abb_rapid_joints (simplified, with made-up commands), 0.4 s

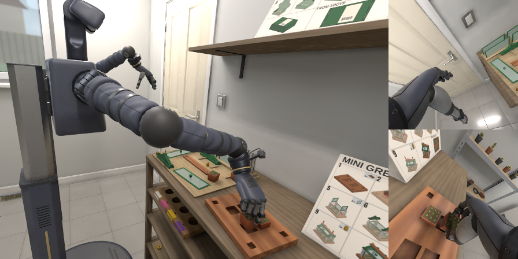R joints 46 80 -65 87 49 -86 117, 413 -637 68, 0 0 -100, -24 -97 0, 24, tips 14 20 124, 15 72 125, 6 45 63, -10 42 56, -22 42 51. L joints 103 67 -69 125 82 -94 56, 456 259 388, 0 0 -100, -100 0 0, 96, tips 15 12 123, 21 -106 124, 4 -106 125, -13 -107 122, -28 -104 102. Torso joints 773. Base. Camera -79 -930 484, 60 75 -26, 79 -61 8
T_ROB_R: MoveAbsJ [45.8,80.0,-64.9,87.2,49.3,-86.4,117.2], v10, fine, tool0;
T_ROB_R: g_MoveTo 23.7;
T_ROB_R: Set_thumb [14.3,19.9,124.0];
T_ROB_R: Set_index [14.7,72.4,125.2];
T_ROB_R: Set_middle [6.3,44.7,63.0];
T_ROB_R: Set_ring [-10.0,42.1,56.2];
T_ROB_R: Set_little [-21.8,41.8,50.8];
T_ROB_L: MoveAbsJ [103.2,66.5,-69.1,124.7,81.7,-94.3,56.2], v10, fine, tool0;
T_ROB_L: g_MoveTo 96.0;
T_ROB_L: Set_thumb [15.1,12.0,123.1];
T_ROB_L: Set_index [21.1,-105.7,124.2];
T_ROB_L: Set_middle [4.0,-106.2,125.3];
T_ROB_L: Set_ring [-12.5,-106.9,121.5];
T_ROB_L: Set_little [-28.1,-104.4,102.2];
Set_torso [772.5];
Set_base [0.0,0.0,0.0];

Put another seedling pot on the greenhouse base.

T_ROB_R: MoveAbsJ [45.7,79.7,-65.0,86.8,49.1,-86.2,117.1], v10, fine, tool0;
T_ROB_R: g_MoveTo 8.7;
T_ROB_R: Set_thumb [15.2,34.8,121.0];
T_ROB_R: Set_index [16.5,57.8,122.3];
T_ROB_R: Set_middle [6.3,44.8,63.0];
T_ROB_R: Set_ring [-10.5,41.6,56.8];
T_ROB_R: Set_little [-21.4,41.8,50.7];
